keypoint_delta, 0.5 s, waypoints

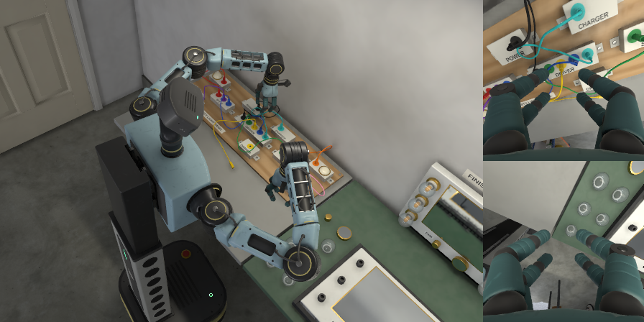R 218 1199 800, 0 100 0, 93 0 -37, 31, tips 19 -24 131, 19 24 131, -19 24 131, -19 -24 131. L 189 1326 1332, -8 100 -2, 30 1 -96, 36, tips 19 26 131, 19 -26 131, -19 -27 131, -19 27 131. Base. Camera 1500, 6 79 61, 100 -7 0

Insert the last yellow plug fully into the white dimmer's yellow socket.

R500500500i500500500m500500500r500500500 L474489485554490483616491493t500501500i500500500m500500500r500500500 B500500500
